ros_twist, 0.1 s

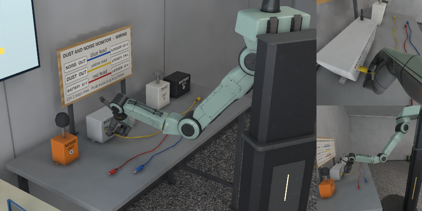R 625 412 40, 21 42 -88, 53 -81 -26, 7, tips 23 38 129, 24 75 130, 8 53 84, -14 50 75. Base. Camera -1298 892 1120, 85 -31 -42, -35 -94 0

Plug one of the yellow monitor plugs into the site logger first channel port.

twist: {linear: {x: -0.035, y: -0.056, z: 0.082}, angular: {x: 0.00, y: 0.00, z: 0.00}}
gripper: {position: 0.019}
thumb: {thumb_x: 0.000, thumb_y: 0.000, thumb_z: 0.000}
index: {index_x: 0.000, index_y: 0.000, index_z: 0.000}
middle: {middle_x: 0.000, middle_y: -0.001, middle_z: 0.030}
ring: {ring_x: 0.000, ring_y: 0.000, ring_z: 0.000}
cmd_vel: {linear: {x: 0.000, y: 0.000}, angular: {z: 0.00}}
